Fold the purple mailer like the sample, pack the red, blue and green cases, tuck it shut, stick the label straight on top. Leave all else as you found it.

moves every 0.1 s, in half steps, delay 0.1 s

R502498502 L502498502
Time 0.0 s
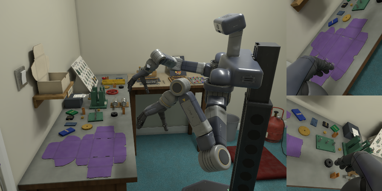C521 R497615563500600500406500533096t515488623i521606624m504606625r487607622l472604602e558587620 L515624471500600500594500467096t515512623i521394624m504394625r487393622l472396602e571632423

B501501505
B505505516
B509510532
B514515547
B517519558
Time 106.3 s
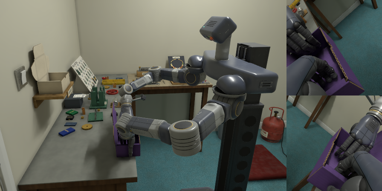C521 R485659520501599488510488401004t515541622i521560625m504560625r488561621l473561610e525602612 L488664482500600497504497400052t515485624i520417626m504419626r488421621l472418609e538596402

R488496495 L493510493i501498500
R476496494e485496485 L481510492t500496500m500502499
R466496495500500500500e480496478 L469510491496498500500t500489499i500505499m499503499r500502500l500503500
R458496494e478502474 L461510492t501483498i500509499m499505499
R456496494498500500500e480506474 L460510494496498500500m500504499
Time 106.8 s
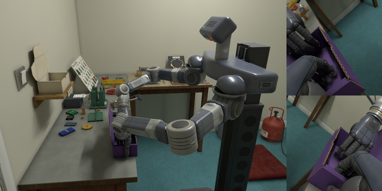C521 R478659519501599489511489401004t515541622i521560625m504560625r488561621l473561610e521602608 L482664480500600496505496400048t516482624i521415625m504423625r488422621l472421609e535597405

R466496495e482504476 L466508497t500487498m500503499r500503500l500502500
R476496496 L476508498t499492499i500506500m500501500
R486500497500500502500 L488508499t499495499i500503500m500499500
R496506496i499488496l501496499 Lt499497499i500501500
R500512498 Lt499499500i500500501m500498501
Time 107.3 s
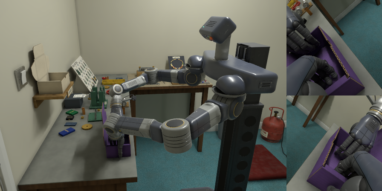C521 R472659518501599488512488401004t515541622i521559625m504560625r488561621l473561610e519603604 L476664480500600496505496400044t516481624i521419625m504424625r488425621l472422609e532597408

R502518498 Lt499499500i500499500
R502522498 Lt499500500
R502528498t503522489 Lm500499500
R502532498t503523489i499486494l500497499 Lt499500500
R502536498 Li500498500
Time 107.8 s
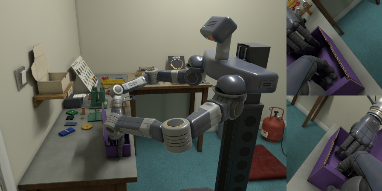C521 R472660518500599487512487401003t515541622i520559625m504560624r488561621l473561610e519604604 L476664480500600495506495400046t516483624i521420625m504424625r488425621l472422609e532597408

R502534498
hold
hold
R502524498t502517493i500490497m500496498r500499500l500498500 Li500497501
R502522500t501505498i500497499m500499499l500499500
R502518500t500499500i500501500m500501500r500501500l500501500 L500506500t499500500
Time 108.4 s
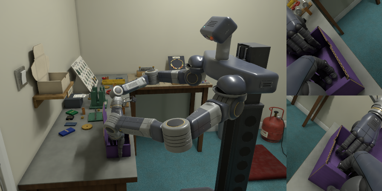C521 R472662518500599487512487401004t516541622i520559625m504560624r488561621l472562610e519605603 L476664480500600495505495400047t516483624i521420625m504423625r488425621l472422609e532597408

R502510500500500500500t500498500i500502500m500502500r500502500l500502500 L500504500
R504496502t500497500i500503500m500503500r500504500l500503500 L502502500t500499500i500499500m500501500r500501500l500502500
R504484502t500495500i500504500m500505500r500505500l500506500e502490504 L504498498500500502500t500502500m500498500r500495500l500496500
R504472500496500500500t500484502i500513501m500513501r500513500l501510500e500484504 L503484494508498501500
R504462498490500499500t500480502i501516501m500515501r500515501l499516500 L503468488518498502500i500502500
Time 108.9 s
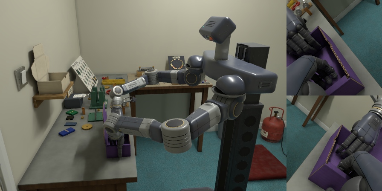C521 R472661519500599487512487402015t515535622i520564625m504565624r488566621l473567610e519605604 L476663480500600496505496400048t515484624i521419625m504422625r488423621l472421609e532597408

R504454500486502497500t500483502l500513500 L504454482528498503500e529514471
R504450502482502496500m500506500 L504448478534498501500t500501500
R503462512476502496500 L504454474536496501500
R502478520472502497500t500498500 L505466472536496501500
R502488526472502497500e527538517 L507476473534498503500
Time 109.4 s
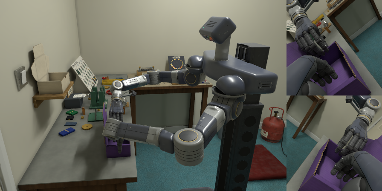C521 R472649520503595468509467406049t515515625i521579626m504579625r488580622l473581610e524609609 L476650474498596528508528404050t515486624i521420625m504421625r488420621l472419609e543605398

R502492526476500498500 L507484473532498503500
R500502524484500498500 L507498473522498502500
R500512522 L505512472
R501518514r499500500 L504518482502500500500
R501520506 L503520494e496504504
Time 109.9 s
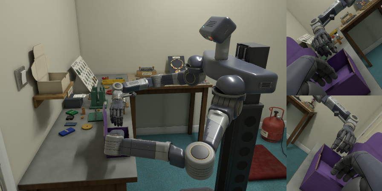C521 R472650526504590456509456411050t515515624i521579626m504579625r488580622l473581610e529615612 L477650468496590543508544410050t515486624i521421625m504421625r488420621l472419609e550614396

R502522500 L502522500
R502522500 L502522500
R502528500 L502526500
R502530498m500497501 L502530500
R502522498 L500520502i500504500m500503501
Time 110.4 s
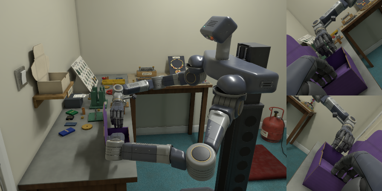C521 R472653526503589454508454412053t515515624i521581626m504583624r487580622l473581610e530617611 L477653468495589545508546411053t515486624i521417625m504418625r488420621l472419609e550616397

R500512498m501494502 L500508502
R500504496m501493502e492484501 L500496498i500507500m500506500r500501501
R502494496i500496500m501492502 L500486496r500502501
R505486494m500493501 L500478500i500506500m500505499
R505476492m500493500 L501470506i500505500e492478497
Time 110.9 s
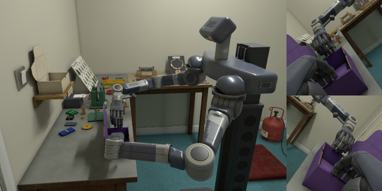C521 R472651525504589455509455411049t515514624i521578626m505578627r487580622l473581610e529615611 L477651468496590544508544410049t515486624i521422625m504422625r488420622l472419609e550615397

R505470488i500501500m500497499 L503468512i500501500m500501500
R505470488m500502499 L503470512i500498500m500498500
R503482492m500504499 L503482508i500497500
L502494504
hold
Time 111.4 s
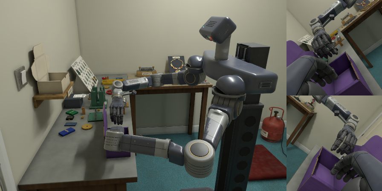C521 R472646523504590456509456410049t515514625i521579626m504579625r487580622l473581610e528612611 L477646471496590543508543410049t515486624i521422625m504421625r488420622l472419609e549611396

Li500499500
hold
hold
hold
R504498500
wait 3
R509476507500504500500 L510478497500498500500
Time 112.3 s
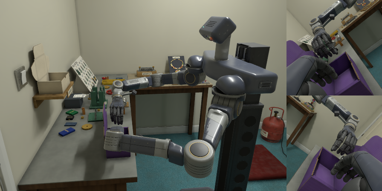C521 R472646523504590456509456411050t515514625i521579626m504579625r487580622l473581610e528612612 L477646471496590543508544410050t515486624i521421625m504421625r488420622l472419609e549611396

R519452516502508498500e516472526 L519454490498494498500e518474482
R529432535506516499500e536454546 L535432473494482497500e542456464
R539424554508526499500e559446560 L548424458492472497500e569448452
R544422564508532499500e572442563 L555420451492468497500e585438454
R544422566508532497500e577436554 L555420449492468495500e584434462
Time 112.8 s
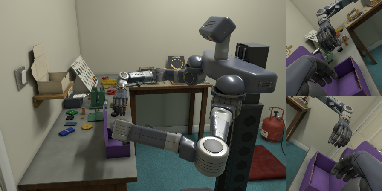C521 R479631532498592460494460408050t515514625i521579626m504579625r487580622l473581610e541600625 L485631464491592538523539411050t515486624i521421625m504421625r488420622l472419609e564599386

R540422564510532497500e580432546 L551422451492468495500e583434472
R540424564510532497500e581432536 L549422450490468495500e588430482
R540424562508532497500e586432526 L553422451490468495500e587428492
R542422562508532497500e587432516 L553422451490468495500e590428501
R542424564510532497500e590436509 L553424451492468495500
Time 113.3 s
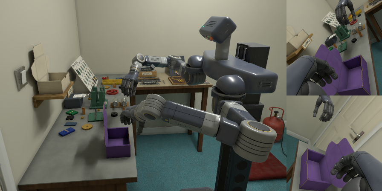C521 R489610550490595471465469412050t515514625i521579626m504579625r487580622l473581610e565582634 L498610449485595526551530420050t515486624i521421625m504421625r488420622l472419609e589580382

R539428560510530497500e576452501 L549426454492470495500e571464511
R530442547506522497500e550482501 L538442463492476495500e546494506
R519460532504516498500e526500500 L525460474494484497500e524504502
R508480517e510504501 L511480487498492498500e510504501
R503494506502502498500e504502502
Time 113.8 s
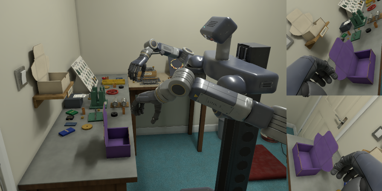C521 R497594563486597480445475420050t515514625i521579626m504579625r487580622l473581610e578576634 L508594439483597517569524432050t515486624i521421625m504421625r488420622l472419609e601576384

hold
R502498500500500500500
hold
L504498500
Le492510497
Le483530492
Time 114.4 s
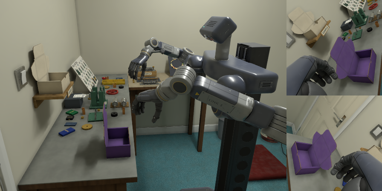C521 R497594564486597480445476420050t515514625i521579626m504579625r487580622l473581610e578576634 L509594439483597517569524432050t515486624i521421625m504421625r488420622l472419609e600577383

Le471548489
Le469548491
hold
R504500500
hold
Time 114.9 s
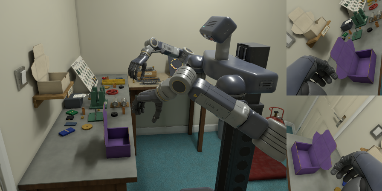C521 R497594564486597480445476420050t515514625i521579626m504579625r487580622l473581610e578576635 L508594439483597517569524432050t515486624i521421625m504421625r488420622l472419609e596585382

hold
hold
hold
Re490512501
Re482530504
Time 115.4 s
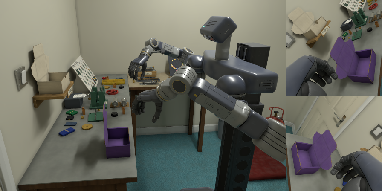C521 R497594564486597480445476420050t515514625i521579626m504579625r487580622l473581610e578577635 L508594439483597517569524432050t515486624i521421625m504421625r488420622l472419609e596585382

Re477542506
hold
hold
hold
B501499500
B505493500
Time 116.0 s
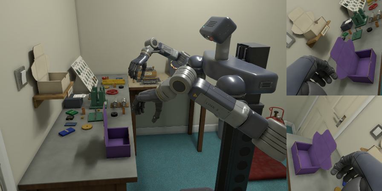C521 R497594564486597480445476420050t515514625i521579626m504579625r487580622l473581610e575582635 L509594439483597517569524432050t515486624i521421625m504421625r488420622l472419609e596585382

B512483500
B521472500
B528463499
B534457499
B536453499
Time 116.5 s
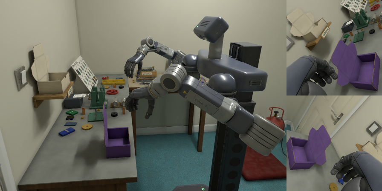C521 R486594576486597480445476420050t515514625i521579626m504579625r487580622l473581610e562582650 L497594451483597517569524432050t515486624i521421625m504421625r488420622l472419609e582585396

B537452499
B535454499
B531459500
B525467500
B518476500
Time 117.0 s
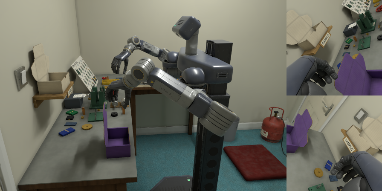C521 R465594600486597480445476420050t515514625i521579626m504579625r487580622l473581610e542582672 L476594475484597517569523432050t515486624i521421625m504421625r488420622l472419609e562585418

B510487500
hold
hold
hold
hold
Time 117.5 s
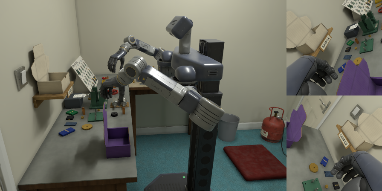C521 R461594604486597480445476420050t515514625i521579626m504579625r487580622l473581610e539582675 L472594479483597517569524432050t515486624i521421625m504421625r488420622l472419609e559585421

hold
hold
hold
R504498498
hold
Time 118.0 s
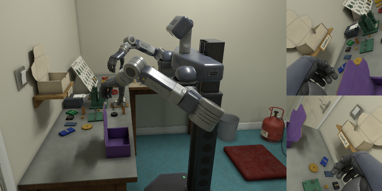C521 R461594604486597480445476420050t515514625i521579626m504579625r487580622l473581610e539582675 L472594479483597517569524432050t515486624i521421625m504421625r488420622l472419609e559585421

hold
R492512481502500500500t500493500i500507500m500507500r500508500l499508499
R482526458506502503500t500484500i500516500m500516500r500516500l499514497
R470538435510504503500t500479500i500519500m500522500r501518500l499518494e453462488
R463546418512504503500t500481499i500519499m500520500r501518500l500515494e427466481
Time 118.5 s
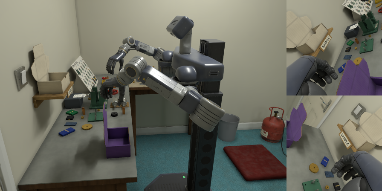C521 R458598598485597483444478420072t515504625i521591626m504590626r487591622l472592608e533578674 L472594479483597517569524432050t515486624i521421625m504421625r488420622l472419609e559585421

R462550412514504503500t500489498e402494477
R460552412514504503500r500507499e388516470
R460552414512504505500e388516456
R460550412512504505500t500499500e390516446
R460550412512504505500e396504432
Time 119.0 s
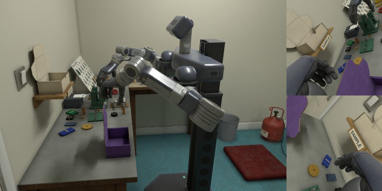C521 R447612575483598496442487420096t515489623i521605624m504606626r488607621l472603603e504579664 L472594479483597517569524432050t515486624i521421625m504421625r488420622l472419609e559585421

R458552412514504505500
R458550412514504505500
R460550412512504505500
R460552414512506503500e427498401
R457552416512506503500e437500400
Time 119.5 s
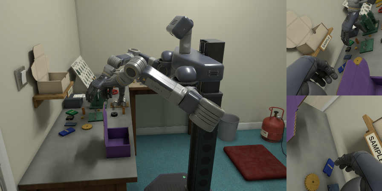C521 R436625553480598507440494420096t515488623i521605624m504606626r488607621l472603603e485578646 L472594479483597517569524432050t515486624i521421625m504421625r488420622l472419609e559585421

R454550428510504505500
R451548441508502505500
R447542461506502503500
R448536475
R451532487
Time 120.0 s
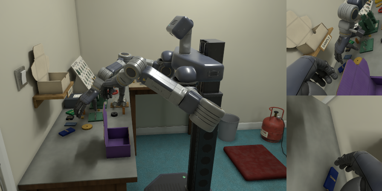C521 R421639535479596517437500422096t515488623i521605624m504606626r488607621l472603603e471583621 L472594478483597517569524432050t515486624i521421625m504421625r488420622l472419609e559585421

R452530494e491518471
R454528496e492516473
R454524496
R454526498
R454524498
